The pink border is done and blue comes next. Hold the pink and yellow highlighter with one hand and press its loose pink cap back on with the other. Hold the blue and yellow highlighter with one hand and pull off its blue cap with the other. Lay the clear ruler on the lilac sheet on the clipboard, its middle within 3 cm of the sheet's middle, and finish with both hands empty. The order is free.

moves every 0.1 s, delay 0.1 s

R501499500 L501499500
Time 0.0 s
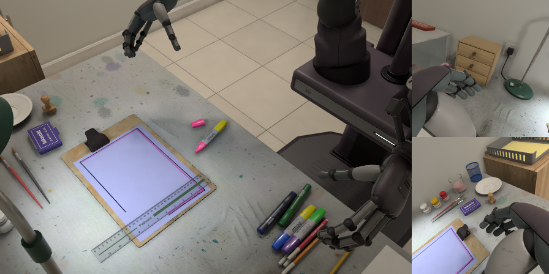C547 R471643459502566425404524518114t515476637i521609641m504609641r487610636l472611618e571557524 L558647347425565510518505598114t515524637i521391641m504391641r487390636l472389618e667556399

Lm500502500
Li498500500m500520499r500512501l500503502
Li496500500m500553482r501549491l498528508
Li495500500m502565459r502571464l501567494
Li496500500m503548445r504559438l505575459
Lr502527452l506545439
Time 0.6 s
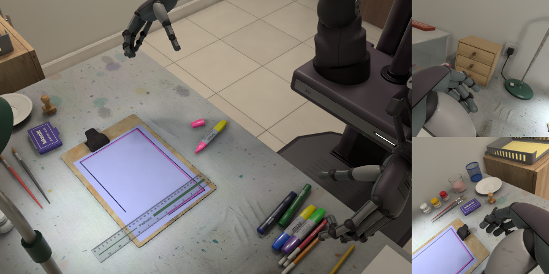C547 R471643459503566425405524518114t515476637i521609641m504609641r487610636l472611618e570557524 L558647347425565510518505598092t515525637i517391641m504445621r489441624l471424626e667556399

Lm501505482r502505473
Lm500501494r500500491l502498484
Ll501498495
Rm500498500 Lr500500498l501499497
Ri498500500m500476498r500488501l500497502
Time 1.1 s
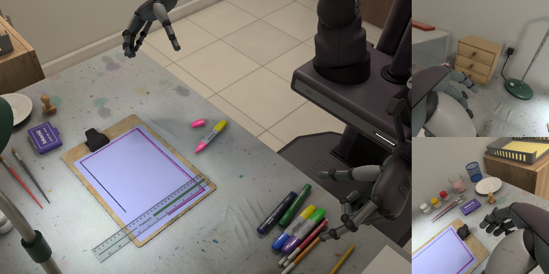C547 R471643459503566425405524518114t515476637i521609641m504609641r487610636l472611618e570557524 L558647347425565510518505598082t515525637i515391641m507465580r491468571l478469565e667556399

Ri496500500m501443479r501451491l498472508
Ri495500500m502434452r502429464l501433494
Ri496500500m502456447r504441438l505425459
Rm502484464r502473452l506455439
Rl504489455
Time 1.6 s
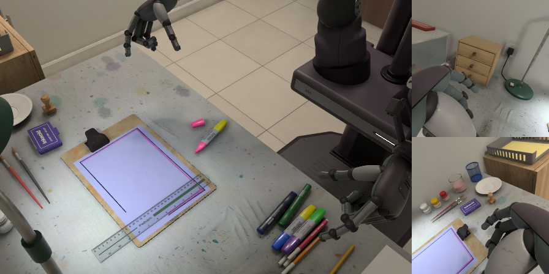C547 R471643459503566425405524518084t515475637i516609641m506538595r490537599l473542610e570557524 L558647347425565510518505598082t515525637i515391641m507465580r491468571l478469563e667556399

Rm500499495r501499492l501503482
Rt500501500i500499500r500501493l501502495 Lt500499500i500501500
R501500501t500511502i500488500r500501495 L500499503500501500500t500489502i500512500
R502501502t500514502i500488500 L498500506499503499500t500486502i500512500
R502503505501501501500t500515502i500488500 L494500513499508498500t500485502i500512500
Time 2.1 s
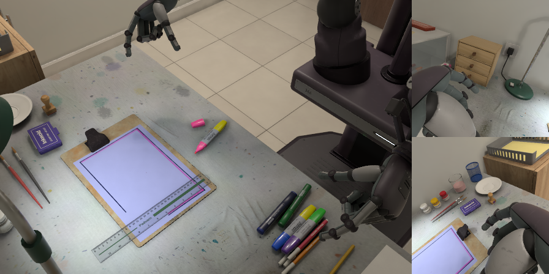C547 R471643459503566425405524518078t515477638i515606641m506535580r491532570l477532563e570557524 L558647347425565510518505598078t515523638i515394641m507465580r491468571l478469563e667556399

R503506508502501502500i500488500 L488501520498514497500i500512500
R504509511502502503500i500488499 L484500527497518495500i500512499
R504511512502502503500i500488494 L482501531497521494500i500512494
R504511512502502503500t500504498i500488486 L481501532497522494500t500496498i500512486
R504511512502502503500t500508496i500488484 L481501532497522495500t500492496i500512484
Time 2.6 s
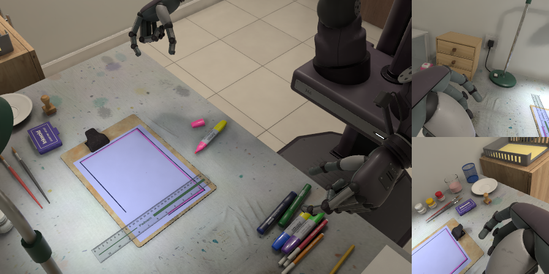C547 R472647463499568426404520520050t515493640i515582636m506535580r491532570l478532563e572557525 L552648358434570525541507591050t515507640i515418636m507465580r491468571l478469563e664556398

R504511512503502502500t500511490i500489489 L480500532497522495500t500489490i500511489
R504511513503502502500t500511485i500496496 L480500533497522495500t500489485i500510496
R504511513503502502500t499510485i500496499 L480501534497522494500t500489485i500504499
R504511512502502503500t499508494i500499500 L480501534496522495500t499488491i500503500
R504511512502502503500t500507502i501490497m500500498r500500498l500500498 L480501534496522495500t499497500i500502500
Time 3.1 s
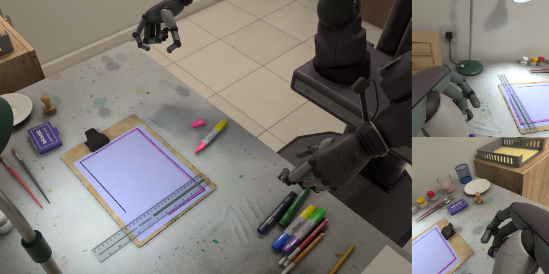C547 R473652468495570429404517523028t515509625i515570623m506535580r491532570l478532563e572557526 L545649371449576540567506574026t516491625i515433623m507465580r491468571l478469563e661558394

R504511512503502503500t500504499i500499500m501500500r500499500l500500499 L479500534497522495500t500495501i501509497m500500498r500499498l500499498
R504511512503502503500t500501497m500500501r500500501 L479501534497521494500t500497499i500501500m500499500r500500499l500499500
R505512512503502503500t500498496m500500501r500500501l500500501 L479501534497521495500t501492497i501505498m500500499r500500499l500500499
R505511512503502503500t500501499 L480503532496522496500t500499499i499496502m500500501r500500501l500501501
R505511512503502502500t501502500 L481505529495522498500m500500501
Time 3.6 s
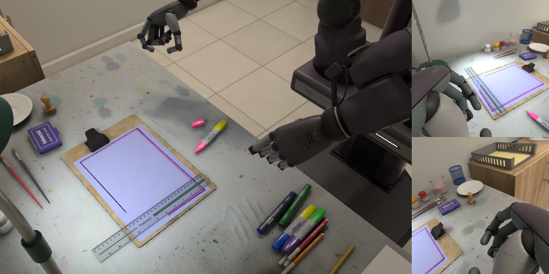C547 R474657473490572432404511527022t515515622i515567622m507535580r491532570l478532562e572557526 L536650387472582549588502547015t515481622i516438622m507465579r491468569l478468562e652561390

R504511512503502502500 L482508526495522500500t500502500i499496501l500500501e477516481
R504512513502502502500t500501500 L483510524494521502500e478518479
R504511512502502503500 L483511523494521503500e478520479
R504510512502502503500 L483511523494522503500e476520483
R504511512503502503500 L483511523494522503500
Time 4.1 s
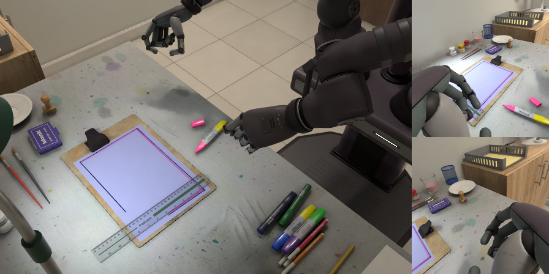C547 R475663479485574435405507530020t515517622i515568623m506535580r491532570l478532563e572557526 L528654399489587548599504515017t515482621i515435622m507465580r491468570l478468563e642567382

R504512513503502503500 L484512522494522503500
R504511512502502502500 L484512522494521503500
R504510511502502502500 L484512522494521503500
R504508509502502502500 L483511523494521503500
R503507507 L483511523494522503500
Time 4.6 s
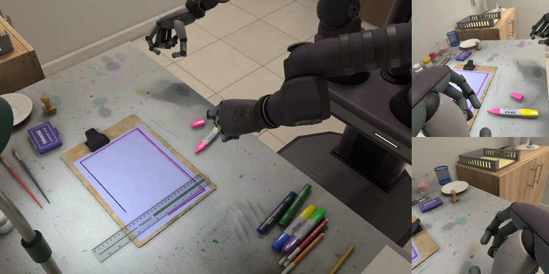C547 R476668484480576438406502533020t515517622i515568623m506535580r491532570l478532563e570558525 L521660408501591541598508481017t515482621i515435622m507465580r491468570l478468563e630576377

L484511524494522503500
R501501502 L484512523494522503500
L484511523494521503500
L484511523494521503500
L484511523494521503500
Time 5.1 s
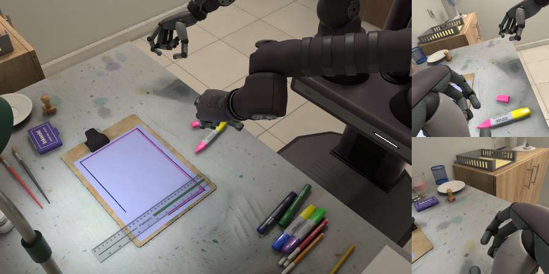C547 R476670486478577439406501534020t515517622i515568623m506535580r491532570l478532563e569558524 L514666418509595531586508449017t515482621i515435622m507465580r491468570l478468563e616587377

L485512524493522503500
L485512523493522503500
L485511524494522503500
L485512523494521503500
L485512524494521503500
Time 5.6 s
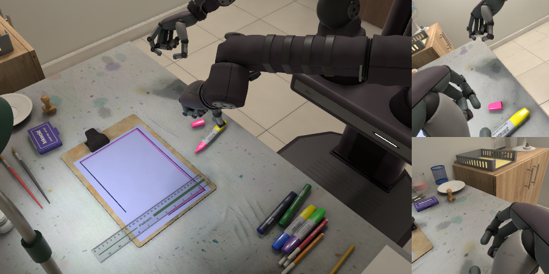C547 R476670486478577439406501534020t515517622i515568623m506535580r491532570l478532563e569558524 L506672427514598517564505423017t515482621i515435622m507465580r491468570l478468563e601597382

L486515523494519503500
L487519523495516503500
L490524522497511502500
L492528521
L495526517
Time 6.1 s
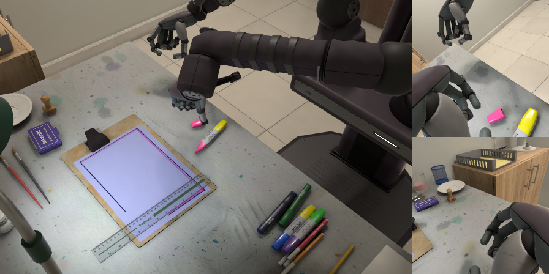C547 R476670486479577439406501534020t515517622i515568623m506535580r491532570l478532563e569558524 L500679437513599506540500409017t515482621i515435622m507465580r491468570l478468563e589608393

L497520511
L499511507
hold
hold
hold
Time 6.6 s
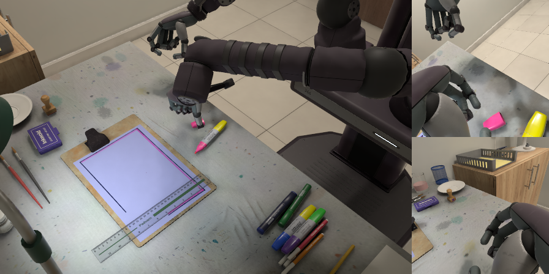C547 R476670486479577439406501534020t515517622i515568623m506535580r491532570l478532563e569558524 L498688442513599506539500408017t515482621i515435622m507465580r491468570l478468563e586612396

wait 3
R502497500 L502498499
hold
hold
R502499499
hold
hold
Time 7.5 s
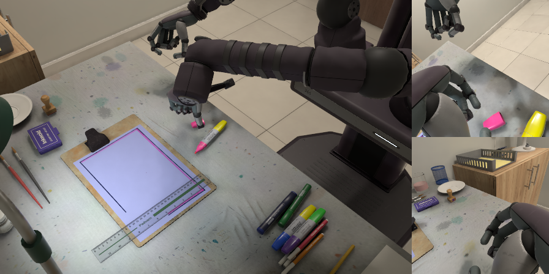C547 R476670486479577439406501534020t515517622i515568623m507535580r491532570l478532563e570558525 L498687442513599506539500408017t515482621i515435622m507465580r491468570l478468563e586612396

L502502500
L502505500
L503512500
L502516500500499500500
L502518500
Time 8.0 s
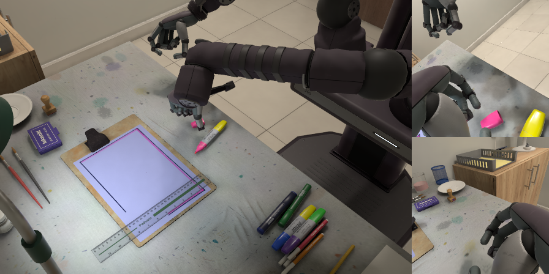C547 R476670486479577439406501534020t515517622i515568623m506535580r491532570l478532563e570558525 L498690442513599506539500408017t515482621i515435622m507465580r491468570l478468563e586613396

L501515500
R501498500 L501511500
L501506500
hold
L501500499
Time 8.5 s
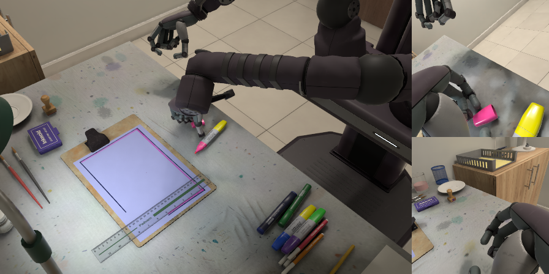C547 R476670486479577439406501534020t515517622i515568623m507535580r491532570l478532563e570558525 L498696442513599506540500408017t515482621i515435622m507465580r491468570l478468563e585616395

Lt501495500i501505500
hold
Li501505500
Lt500498500i500505500
Li500505500
Lt500498500i500505500
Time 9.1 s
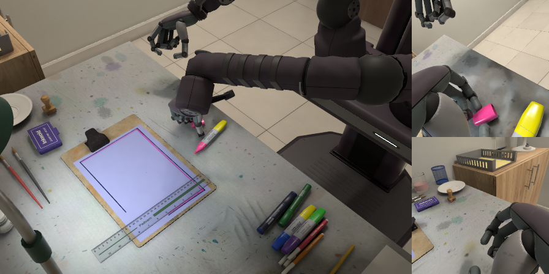C547 R476670486479577439406501534020t515517622i515568623m507535580r491532570l478532563e570558525 L498696442513599506540500408008t516476622i516442623m507465580r491468570l478468563e585616395

Lt500497500i500505500
Lt500501500i500501500
Lt501491497i502510494m500500498r500500498l500500498
Lt502480492i504519487m500500496r500500496l500500497
Lt503473488i506524482m500500496l500500497
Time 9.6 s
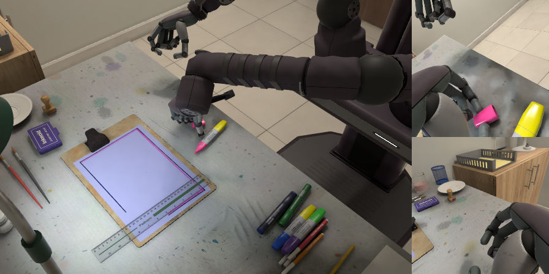C547 R476670486479577439406501534020t515517622i515568623m506535580r491532570l478532563e570558525 L498696442513599506540500408005t516475621i517445623m507465579r491468570l478468562e585616395

Li505524483m500500496r500500496l500499497
Lt503474489i505525483m500500496r500499496l500499497
Lm500500496l500499497
Li506526483m500500496r500499497l500499497
Lm500500496r500499497l500499497
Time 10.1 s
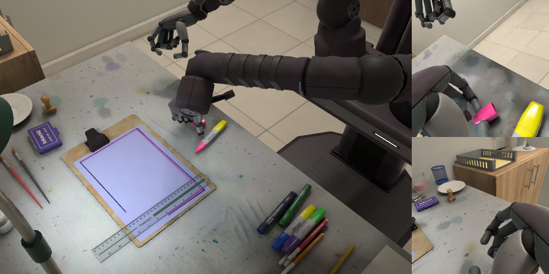C547 R476670486479577439406501534020t515517622i515568623m506535580r491532570l478532563e570558525 L498696442513599506540500408002t517472621i517445622m507465572r491467563l478467557e585616395

hold
L501495500m500499497r500499497l500499497
L500490498
L499480495499499500500
L497474491499498501500m500498499r500498499l499499499
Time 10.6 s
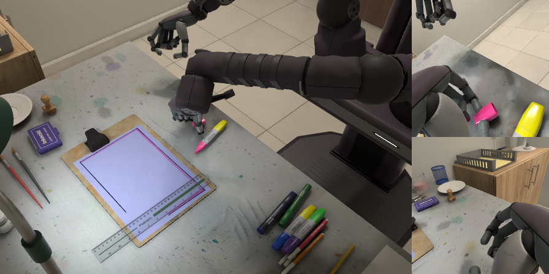C547 R476670486479577439406501534020t515517622i515568623m506535580r491532570l478532563e570558525 L498694441513599506540500408002t517472621i517445622m507464567r491465559l478466552e585615395

L496475481499493502500
R502499499 L494482469498488503500
R505500495501501501500 L494491458497483504500
R509501489501502500500 L492496452497480504500
R516503479502503499500 L493499453497480505500
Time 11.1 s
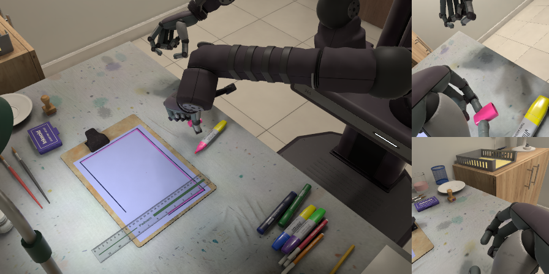C547 R477670486478577440406500534020t515517622i515568623m506535580r491532570l478532563e570558525 L496687432509599504551499414003t517471621i517445622m507462566r491463558l477465552e589609392

R522506470503504498500 L493500455497481504500
R528508460504505498500 L494501457496481504500
R532510454504507498500 L493500455496481504500
R536511450505508497500 L494500460496483505500
R538511449505508497500 L496499469497487504500
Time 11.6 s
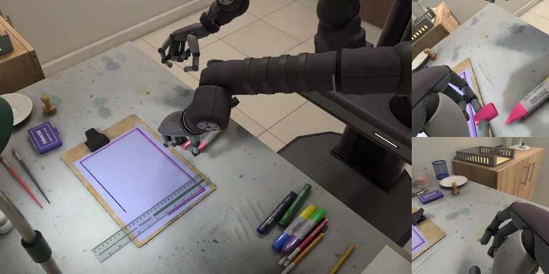C547 R486673472475579445409500541020t515517622i515568623m507535580r491532570l478532563e569557522 L492687411503600501574499433003t517471621i517445622m507462566r491463558l477465552e595602387

R538511449505508497500 L498500483498492502500
R538512449505508497500 L499499492
R536512449505508497500
R535513450504507497500
R530515455503506498500
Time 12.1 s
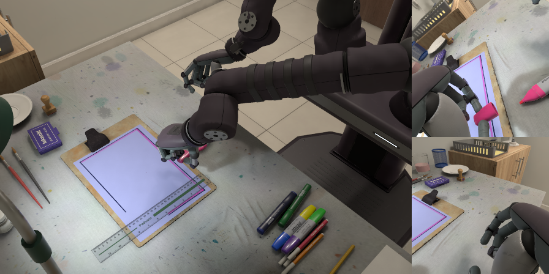C547 R502679450472585455415500552020t515517622i515568623m507535580r491532570l478532563e562558507 L490687403500600499582500443003t517471621i517445622m507462566r491463558l477465552e597600386

R523519462502504499500
R515519471
R509515481
R505509489
hold
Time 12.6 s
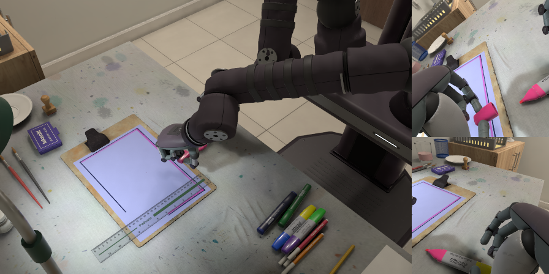C547 R511686435471587459418499557020t515517622i515568623m507535580r491532570l478532563e557562487 L490687403500600498582499443003t517471621i517445622m507462566r491463558l477465552e597600387

hold
hold
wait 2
R500499501
L501499501
hold
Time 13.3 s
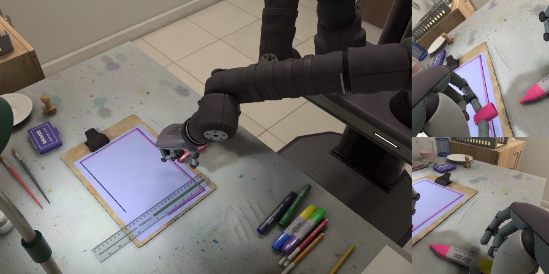C547 R511688434471586459418500557020t515517622i515568623m507535580r491532570l478532563e556563486 L490687403500600498582499443003t517471621i517445622m507462566r491463558l477465552e597600387

hold
hold
R501502501 L501500501500500501500
R501506500 L501502502499500501500
R501512500 L502504504497501502500
R500517500 L503506506496501503500
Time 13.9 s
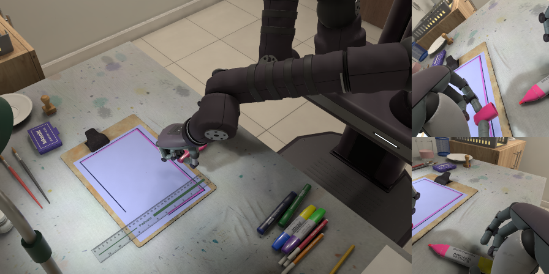C547 R511690434471586459418500557020t515517622i515568623m507535580r491532570l478532563e555564484 L490688403499600497582500443003t517471621i517445622m507462566r491463558l477465552e596599387

R500518500501500499500 L504507508495501504500
R501516500 L505508508495501504500
R501511500500500500500 L504506506496501503500
R501506500 L503504504t501476489i506527481
hold
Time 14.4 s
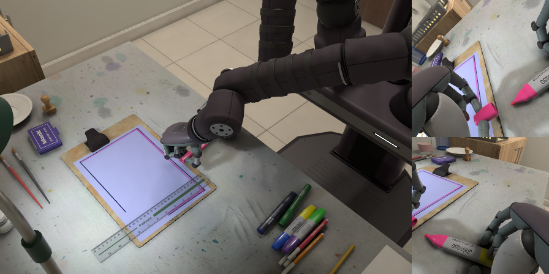C547 R511696434472587459418500557020t515517621i515568623m507535580r491532570l478532563e553567478 L491691406494599491581500441003t517471621i517445622m507462566r491463558l477465552e597596390

R501502500
Rt500499500
Rt500504500i501495500
hold
Ri500495500
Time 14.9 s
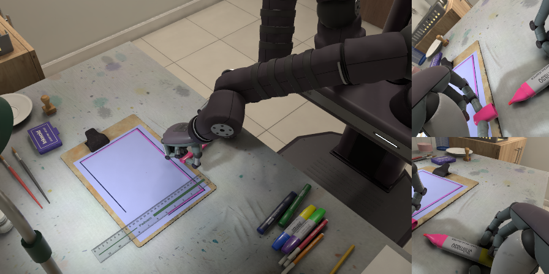C547 R511696434472587459418500557015t516519621i516564622m507535579r491532570l478532563e552568478 L491692406494599491581500441003t516471621i517445622m507462566r491463558l477465552e597596390

Ri500495500
Ri500495500
Rt500503500i501495500
Rt500504500i501495500
Rt500504500i501495500
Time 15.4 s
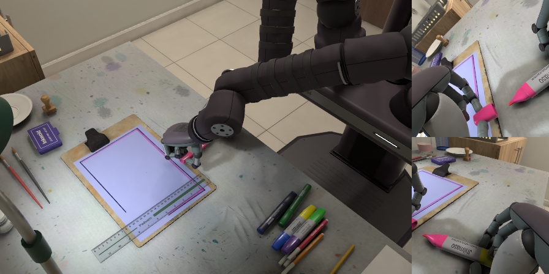C547 R511696434472587460418500557010t516522621i516558623m507535579r491532570l478532563e552568478 L491692406494599491581500441003t515471621i517445622m507462566r491463558l477465552e597596390

Rt500504500i500501500
Ri501495498m500500501
Rt501514496i503485492m500500498r500501497l500500497
Rt502523491i505476485m500500496r500500496
Rt502526489i504475483m500500496r500500496l500500497
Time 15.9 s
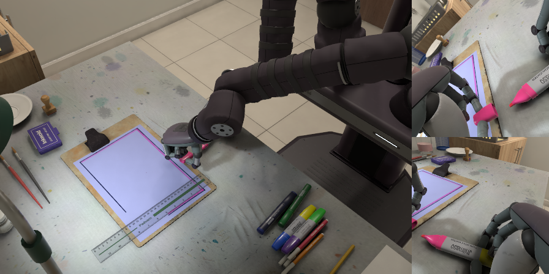C547 R511696434472587459418500557005t517525621i518555622m507535577r491533568l478532561e552568478 L491692406494599491581500441003t515471621i517445622m507462566r491463558l477465552e597596390

R501501500498500501500t502528488i504474482m500500496r500501496l500501497
R501501501496500503500t502527489m500500496r500501496l500501497
R501501501493500505500i505474483m500500496l500501497
R501502501491500507500m500500496r500501497l500501497
R501502501490500507500
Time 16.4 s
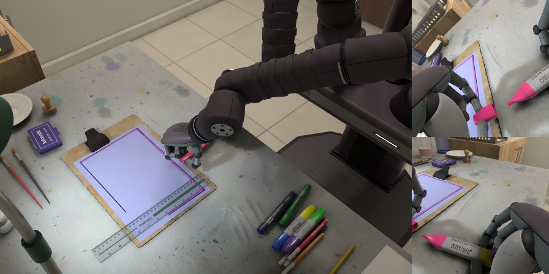C547 R511696434469583455418500557004t517526621i517555622m507535571r491533562l478533556e552568477 L491692406494599491581500441003t515471621i517445622m507462566r491463558l477465552e597596390

R501502500491500507500m500501497r500501497l500501497
R502502500493500505500r500501498
R502503499495500503500
R502503499t502527488m500502498r500501499l499501499
Lt504476489
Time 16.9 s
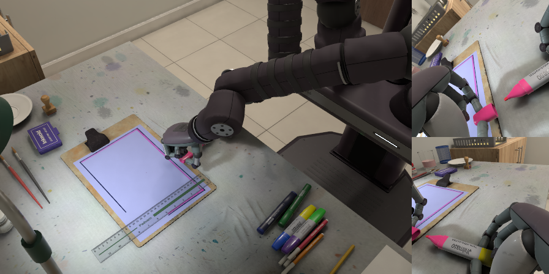C547 R510695434463576447418500557005t517526621i517555623m507536567r491536558l477534553e551570474 L491692406494599491581500441003t515471621i517445622m507462566r491463558l477465552e597596390

hold
hold
L501499502501500500500
L502499504502499499500
L503500507503498498500
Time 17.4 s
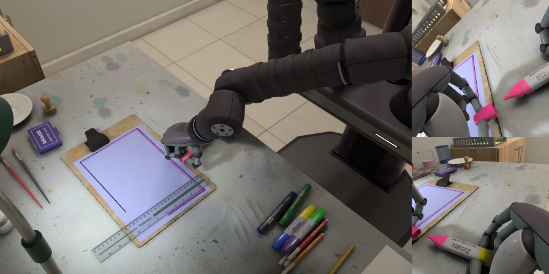C547 R510696434463576447418500557006t518526621i517555623m507538565r491537557l477535552e551570474 L491692406494599492581500441003t516472621i517445622m507462566r491463558l477465552e597596390

L505501509504498497500
L506501510
L507500510
R502502499 L508500510
L510500511
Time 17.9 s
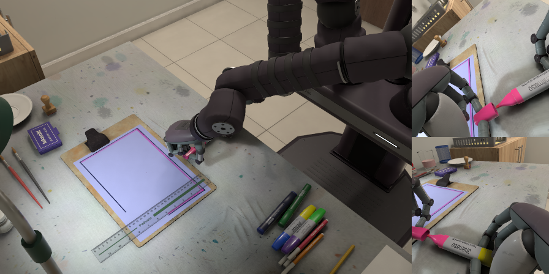C547 R511696434463576447418500557006t518526621i517555623m507538565r491537557l477535552e551570474 L493692410497600495582500443003t516472621i517445622m507462566r491463558l477465552e597596390

Rt500526488 L511501512
L511500513
L510501512
L509501512
L508500511
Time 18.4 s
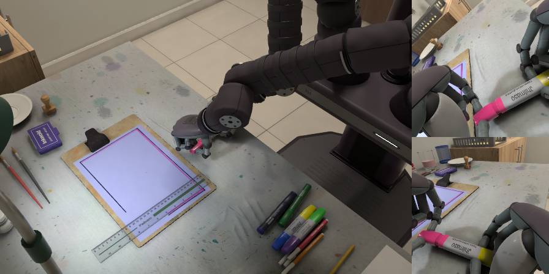C547 R511696434463576447418500557006t518526621i517555623m507538565r491537557l477535552e551570474 L497693416497600495582500443003t517472621i517445622m507462566r491463558l477465552e598592393

L508500510
L509501511
L510501513
L510501513
L510502513
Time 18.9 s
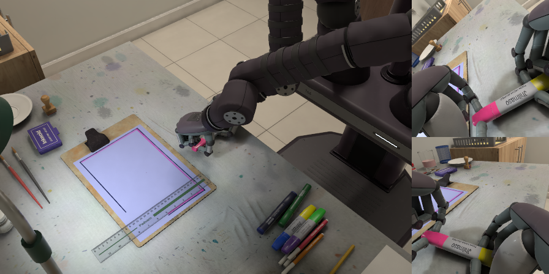C547 R511695434463576447418500557005t518526621i517555623m507538565r491537557l477535552e551570474 L499693418496600495583501444003t513471621i516444623m507462566r491463558l477465552e599589395

hold
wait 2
L506502509
hold
L506502508
R497501495 L503501505
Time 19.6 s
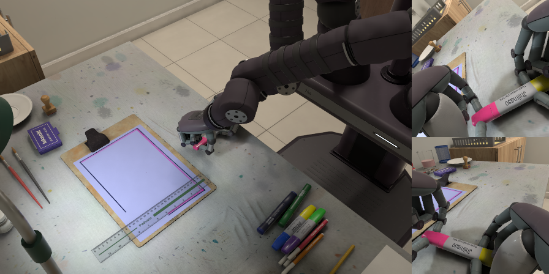C547 R512695435463576447418500557005t517526621i517555622m507538565r491537557l477535552e551570474 L500693419496600495583501444003t513471621i516444623m507462566r491463558l477465552e599588395

R497499495 L501501502
R497496495 L498498498
R497493496 L497496495
R498490496 L496493494t505475488i506527481
R500489498 L496492494
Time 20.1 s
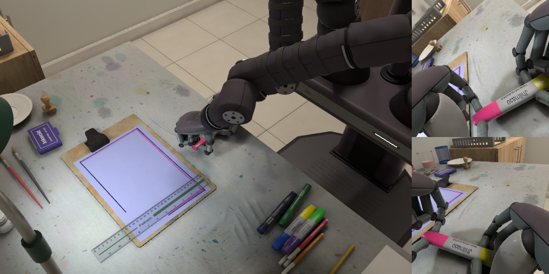C547 R511694434463576446418500557005t517527621i517556623m507538565r491537558l477535552e552569475 L499692417497600496582500443003t515471621i517445623m507462566r491463558l477465552e599589394

R501490499t502526488i506473481 L496492495
R501492500 L497493496
hold
R502497501
hold
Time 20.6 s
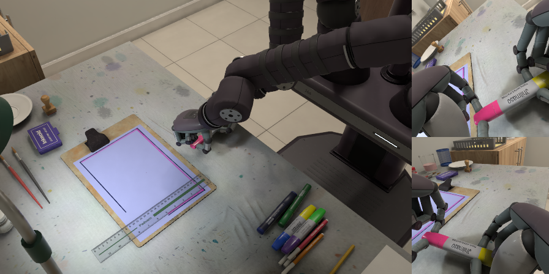C547 R510691433463576446418500557005t517527622i516556624m507538565r491537557l477535552e553567478 L498690416497600495582500443003t516471621i517445623m507462566r491463558l477465552e599590393

hold
Lt502476491i504519489
Lt501489503i501509502m500501502r500501500
Lt500512518i497481517m500502506r500502503l500501502
Ri506472479 Lt499540519i496461517m500501507r500504508l501502505
Lt498549509i497452510m500500507r500503510l501503508
Lt500536499i501466501m500500508r500502508l501502508
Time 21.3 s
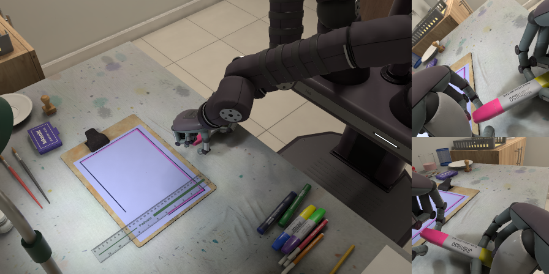C547 R511691433463576446418500557005t517527622i517556623m507538565r491537557l477535552e553567478 L497689416497600495582500443026t516486639i513425640m507464571r491466561l477466554e599590393

R501499500 Lt501517496i503484499m500501506r500500505l500501506
Lm500501504
Lt500504499r500500501
Rt501524489i505474482l500501500
Rt500520492i504478486m500500499r500501499l500501499
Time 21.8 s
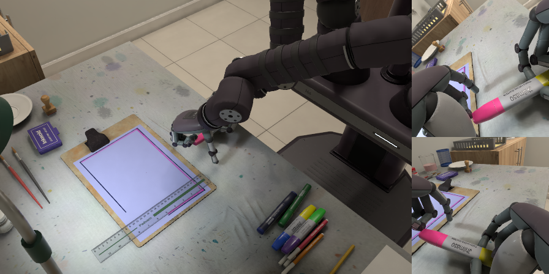C547 R511691433463575446418500557005t517527622i517556623m507538565r491537557l477535552e553567478 L497690416497600495582500443082t515525637i515391641m507465580r491468570l478468563e599590393

Rt500515494i503482489m500501498r500501498l500501498 Lt500496502i500503500
Rt500511496i503486492 L500495499t500486503i500512500
Rr500499500l501500500 L499490497
Rm500499501l500500501 L497478492501499500500t500487500i500511499
L495468488t500490500i500511500
